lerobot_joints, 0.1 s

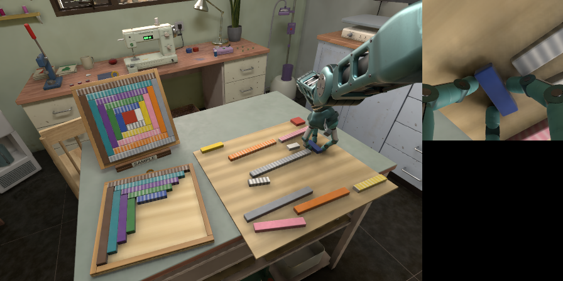R joints 47 46 29 -32 -99 -53, 362 -385 23, 0 0 -100, 99 15 0, 39, tips 0 -28 152, 24 14 152, -24 14 152. Torso joints 731. Base. Camera 73 330 583, 64 -48 -60, -64 -76 -7
{"j1.pos": 46.7, "j2.pos": 46.0, "j3.pos": 29.4, "j4.pos": -32.5, "j5.pos": -99.4, "j6.pos": -53.4, "grip.pos": 26, "thumb_x.pos": 0.0, "thumb_y.pos": -28.2, "thumb_z.pos": 152.5, "index_x.pos": 23.8, "index_y.pos": 13.7, "index_z.pos": 152.1, "middle_x.pos": -24.1, "middle_y.pos": 13.9, "middle_z.pos": 152.3, "t1.pos": 730.7, "forward.pos": 0.0, "left.pos": 0.0, "turn_left.pos": 0.0}

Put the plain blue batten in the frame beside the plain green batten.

{"j1.pos": 46.7, "j2.pos": 46.1, "j3.pos": 29.1, "j4.pos": -32.4, "j5.pos": -99.2, "j6.pos": -53.4, "grip.pos": 21, "thumb_x.pos": 0.0, "thumb_y.pos": -23.2, "thumb_z.pos": 152.5, "index_x.pos": 19.8, "index_y.pos": 11.7, "index_z.pos": 152.1, "middle_x.pos": -20.2, "middle_y.pos": 11.9, "middle_z.pos": 152.3, "t1.pos": 730.5, "forward.pos": 0.1, "left.pos": 0.0, "turn_left.pos": 0.0}
